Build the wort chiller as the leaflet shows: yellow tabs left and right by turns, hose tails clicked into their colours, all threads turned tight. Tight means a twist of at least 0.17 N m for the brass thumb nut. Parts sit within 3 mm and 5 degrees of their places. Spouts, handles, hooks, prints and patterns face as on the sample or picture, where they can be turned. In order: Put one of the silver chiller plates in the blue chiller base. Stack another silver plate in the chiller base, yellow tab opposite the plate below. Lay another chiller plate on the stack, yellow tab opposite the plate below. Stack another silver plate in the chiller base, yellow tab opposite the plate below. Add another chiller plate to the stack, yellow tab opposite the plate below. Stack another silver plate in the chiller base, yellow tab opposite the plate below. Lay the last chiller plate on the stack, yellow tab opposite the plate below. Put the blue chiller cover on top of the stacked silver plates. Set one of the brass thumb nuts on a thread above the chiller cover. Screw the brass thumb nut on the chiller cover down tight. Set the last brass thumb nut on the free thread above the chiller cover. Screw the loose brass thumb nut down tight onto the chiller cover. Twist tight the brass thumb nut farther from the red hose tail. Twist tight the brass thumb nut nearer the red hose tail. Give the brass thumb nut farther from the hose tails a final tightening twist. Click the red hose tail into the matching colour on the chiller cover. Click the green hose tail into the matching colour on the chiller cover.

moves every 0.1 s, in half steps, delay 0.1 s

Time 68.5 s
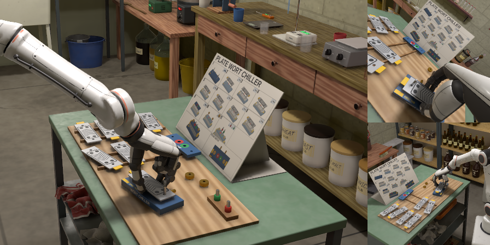C524 R484689575499600500579500561045t521534676i533600678m509600678r486561579l469559572e371575555

hold
Rt501524494i499488497m500488496
Rt500508499i500496500m500496499
Rt500499500i500501500m500501500
Rt500499500i500501500
Rt500499500i500502500m500502500
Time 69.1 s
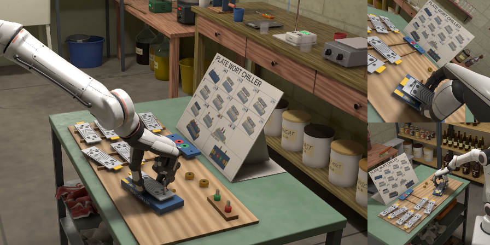C524 R484689575500600500579500561049t521531677i534601678m509601678r486561579l469559572e371575555

Rt500499500i500502500m500502500
Rt500499500i500502500m500502500
Rm500502500
hold
Rr501500500l499500500
Rm500501500
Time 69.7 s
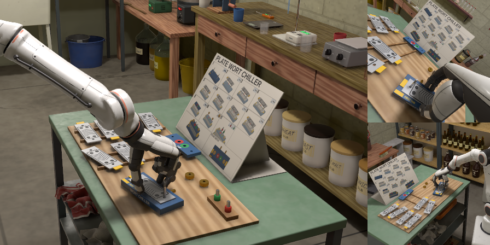C524 R484689575500600500579500561052t521530677i534604678m509604678r486561579l468559572e371575555

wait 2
R498476499t500497500i500503500m500502500r499499502l501500502
R498452499r499499505l502498507
R497430505501502498500i500501500r500495507l502496506
R493424517500502500500r500498508l501499505
R482440547500502500500l500500504
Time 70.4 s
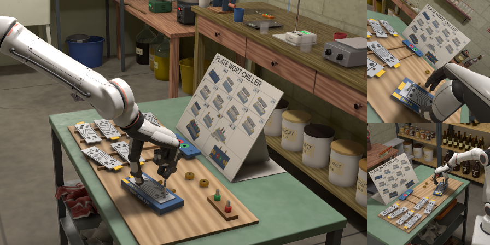C524 R484675576500600500580500560057t521527677i534606678m509606678r486557587l469556578e365573556

R472468576499504502500r500501505l500501504
R466488591499506502500r500500503
R466496595500506500500r500500503l501500502
R465500594500506500500
R465504594500506500500r500500502l501499501
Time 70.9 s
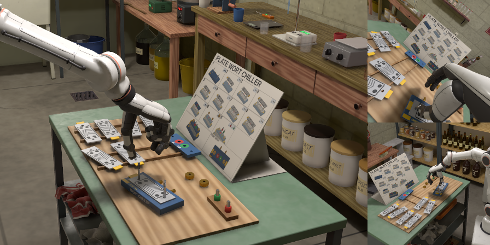C524 R475671600500600499583501556057t521527677i534605678m509606678r486558593l469557583e356571561

R466510591501506498500l500499501
R466520591501504498500
R467524584500504500500l500499501
R470524579502506501500l501500501
R473526569
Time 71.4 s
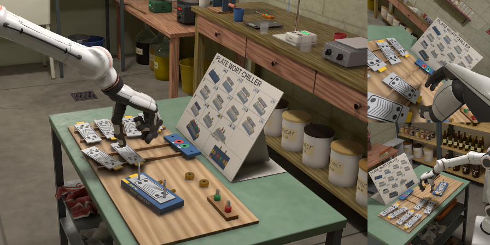C524 R468676622500600499585501552057t521527677i534605678m509606678r486557594l469555584e355571565

R479528554503502499500
R486530536501502498500
R490532520
R495524506502502501500
R497514501
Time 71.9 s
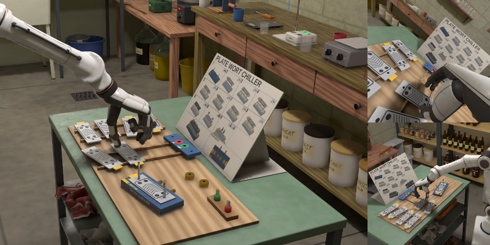C524 R464685633500600499587500550057t521527677i534605678m509606678r486558594l470556585e358572569

R498506499
hold
hold
hold
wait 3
R500514500
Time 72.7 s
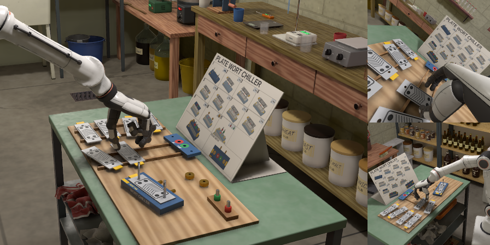C524 R464686634500600500587500550057t521527677i534605678m509606678r486558594l470556585e359572569

R501530498
R501534498
R500526500
R498520499
R498514499
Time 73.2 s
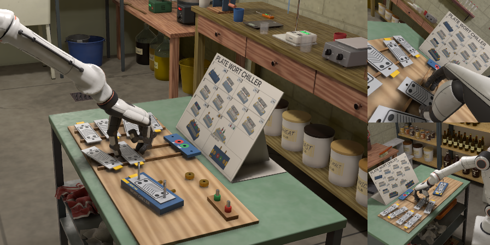C524 R464693634500600500587501550057t521527677i534605678m509606678r486558594l470556585e362573571

hold
hold
Rt500503500i500497500m500497500
Rt500505500i500495500m500495500
Rt500505500i500495500
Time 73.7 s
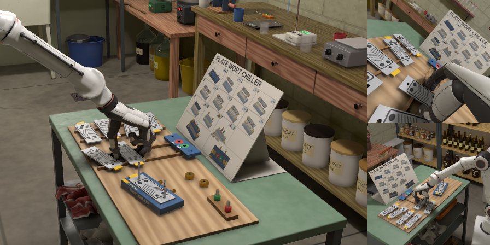C524 R464694634500600500587500550052t521530677i534603678m509603678r486558594l470556585e363573571

Rt500504500i500495500m500495500
Rt500499500i500495500m500499500
Rt501508499i500496499m500497499r500500498l500500499
Rt501518496i499493498m500493497r500500496l500500496
Rt502525494i499490497m500490497r500500496l501500496
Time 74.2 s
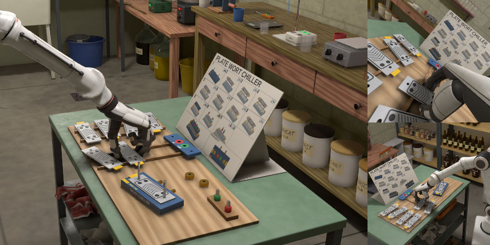C524 R464694634500600500587500550047t521532677i534600678m509600678r486557592l470556583e363573571

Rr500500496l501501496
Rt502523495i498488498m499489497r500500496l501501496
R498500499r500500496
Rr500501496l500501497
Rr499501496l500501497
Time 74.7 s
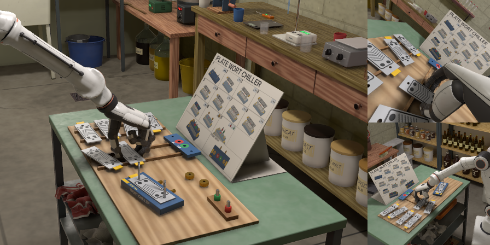C524 R464694634500600500587500550046t521533676i533600678m508600678r486558586l470557577e363573571

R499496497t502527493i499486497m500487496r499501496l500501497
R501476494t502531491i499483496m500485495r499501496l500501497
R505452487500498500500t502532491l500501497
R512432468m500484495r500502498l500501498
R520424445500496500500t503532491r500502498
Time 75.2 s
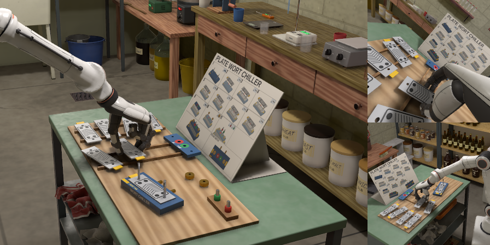C524 R465686630500600500586500550034t521541675i534596677m509596676r486559581l469559573e359572568

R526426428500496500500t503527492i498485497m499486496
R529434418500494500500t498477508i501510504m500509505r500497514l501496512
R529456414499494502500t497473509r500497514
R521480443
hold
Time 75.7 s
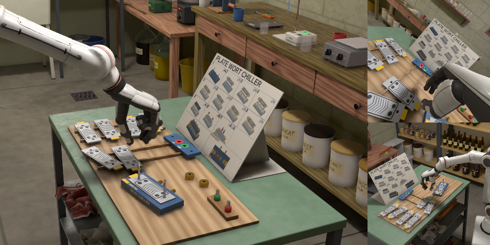C524 R472671611500600500584500554035t521539677i533595679m509595678r486557593l470555584e355570562

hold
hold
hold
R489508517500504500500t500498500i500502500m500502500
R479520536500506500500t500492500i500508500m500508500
